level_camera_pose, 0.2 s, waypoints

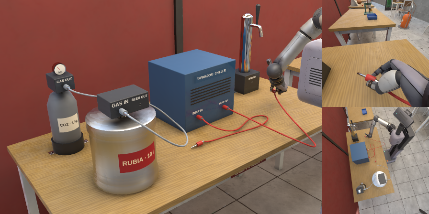R 534 678 1672, -27 71 65, 95 30 6, 5, tips 13 27 104, 13 51 105, 6 38 53, -8 36 46. Base. Camera 749, -2 41 91, 100 4 0
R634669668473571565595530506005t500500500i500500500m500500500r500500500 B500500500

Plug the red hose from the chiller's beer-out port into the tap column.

R632670678452569554588539529000t503525489i505475488
